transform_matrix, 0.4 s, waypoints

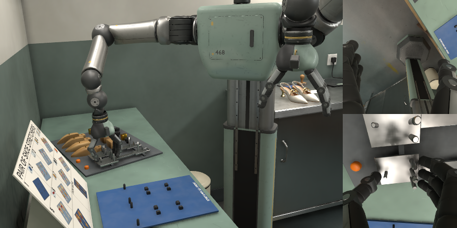R 349 -462 898, -5 3 -100, -88 47 5, 62, tips 0 -41 145, 23 39 146, 0 39 146, -23 39 146. L 498 255 1208, 0 0 -100, 0 -100 0, 126, tips 0 76 145, 23 -74 147, 0 -74 147, -23 -74 147. Base. Camera 1325 354 1429, -85 -45 -29, -45 89 -4
right matrix: -0.475 -0.879 -0.046 0.349 -0.880 0.474 0.028 -0.462 -0.002 0.054 -0.999 0.898; gripper: 0.062; thumb: 0.000 -0.041 0.145; index: 0.023 0.039 0.146; middle: 0.000 0.039 0.146; ring: -0.023 0.039 0.146
left matrix: 1.000 0.000 -0.002 0.498 0.000 -1.000 0.001 0.255 -0.002 -0.001 -1.000 1.208; gripper: 0.126; thumb: 0.000 0.076 0.145; index: 0.023 -0.074 0.147; middle: 0.000 -0.074 0.147; ring: -0.023 -0.074 0.147
base: 0.000 0.000 0.000

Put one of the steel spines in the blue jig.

right matrix: -0.475 -0.879 -0.043 0.350 -0.880 0.474 0.028 -0.462 -0.005 0.051 -0.999 0.898; gripper: 0.052; thumb: 0.000 -0.034 0.145; index: 0.023 0.034 0.146; middle: 0.000 0.034 0.146; ring: -0.023 0.034 0.146
left matrix: 1.000 0.000 -0.001 0.498 0.000 -1.000 0.000 0.255 -0.001 0.000 -1.000 1.208
